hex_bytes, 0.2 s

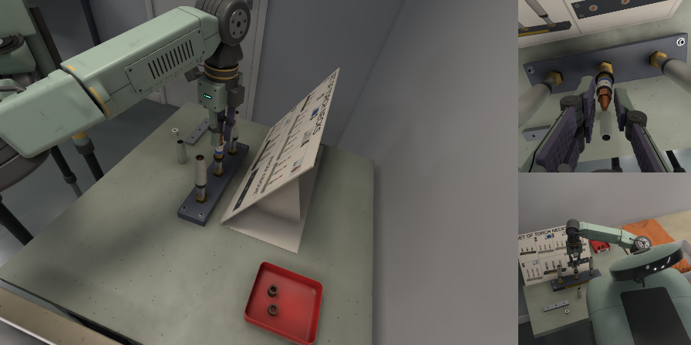R -42 374 472, 0 100 0, -49 0 -87, 21. Base. Camera 526, 10 71 70, 99 -14 0

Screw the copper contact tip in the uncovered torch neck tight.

7FD7F88048017FD2CED40800800800
